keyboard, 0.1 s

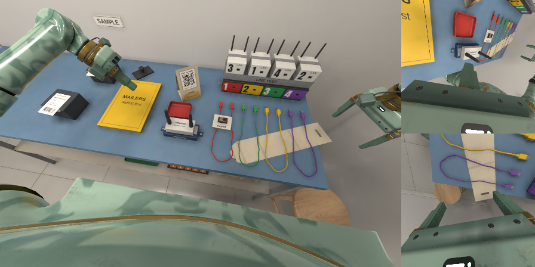R 476 390 237, 0 100 0, -24 0 97, 110. L -239 358 391, 62 77 -15, 75 -64 -18, 0. Base. Camera 1365, 0 87 49, 100 0 0

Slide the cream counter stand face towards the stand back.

R> d9 f7 w12
